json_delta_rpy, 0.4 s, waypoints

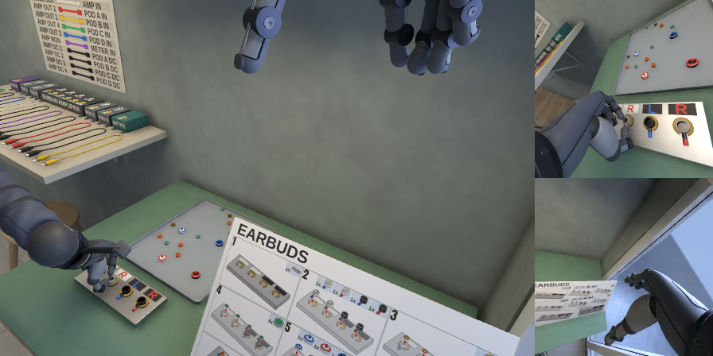R 480 -100 582, 0 0 -100, 100 0 0, 96, tips 15 -12 123, 21 106 124, 4 106 125, -13 107 122, -28 104 102. L 255 322 31, 0 0 -100, -34 -94 0, 6, tips 17 -32 106, 18 -62 107, 7 -43 74, -9 -40 66, -21 -39 60. Base. Camera 350 -301 618, 34 80 -49, 93 -37 6

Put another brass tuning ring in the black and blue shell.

{"right": {"position": {"x": 0.1, "y": 0.2, "z": -0.7}}, "left": {"position": {"x": 4.4, "y": 11.2, "z": 4.0}, "rotation": {"roll": -0.1, "pitch": 0.3, "yaw": -0.6}, "thumb": {"thumb_x": 0.0, "thumb_y": 0.1, "thumb_z": 0.0}, "index": {"index_x": 0.0, "index_y": -0.1, "index_z": 0.0}, "middle": {"middle_x": 0.0, "middle_y": 0.0, "middle_z": -0.4}, "ring": {"ring_x": 0.0, "ring_y": 0.1, "ring_z": -0.6}, "little": {"little_x": -0.6, "little_y": 0.0, "little_z": -0.8}}, "base": {"forward": 0.2, "left": 0.0, "turn_left": 0.0}}
